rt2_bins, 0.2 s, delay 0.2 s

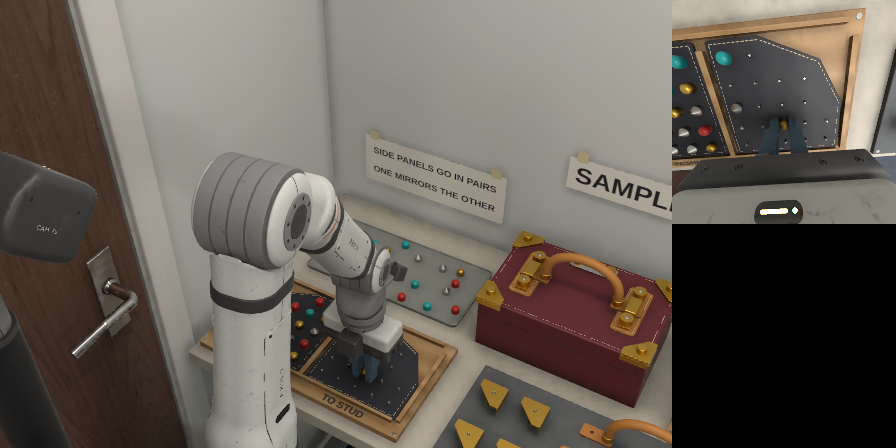R 377 33 828, 0 0 -100, -5 -100 0, 13. Camera -344 -394 1849, 64 41 -65, 50 -86 -5

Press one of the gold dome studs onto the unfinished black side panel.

0 128 128 131 128 128 128 190
